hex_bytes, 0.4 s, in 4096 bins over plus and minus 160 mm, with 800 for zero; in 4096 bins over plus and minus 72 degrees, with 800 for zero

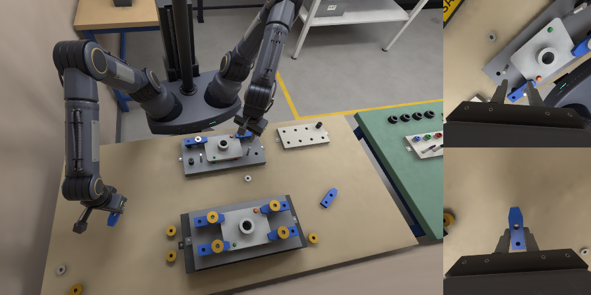R -316 762 184, 0 100 0, -99 0 16, 28. L 137 708 461, 0 100 0, -83 0 56, 40. Base. Camera 833, 5 87 50, 100 -6 0

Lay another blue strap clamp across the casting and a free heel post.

64664E7898017FE62CFFF447552850800800800A2D800800800
